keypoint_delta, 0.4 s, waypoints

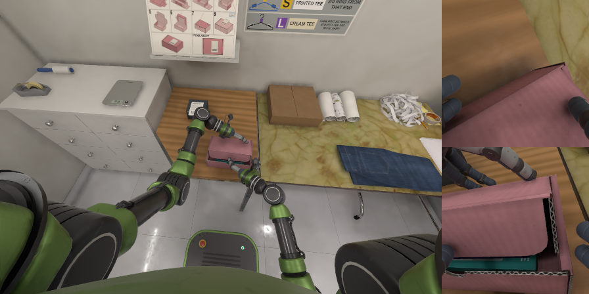R 108 705 379, -10 47 88, 98 18 2, 112, tips 0 -66 145, 12 63 147, -12 63 146. L 87 713 518, 58 81 13, 70 -40 -59, 98, tips 0 58 146, 12 -57 147, -12 -58 147. Base. Camera 1532, 0 84 55, 100 0 0

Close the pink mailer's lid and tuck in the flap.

R500503505517502501488496499t500504501i500500500m500500500 L500501500503499497497502503t500500500i500500500m500500500 B500500500
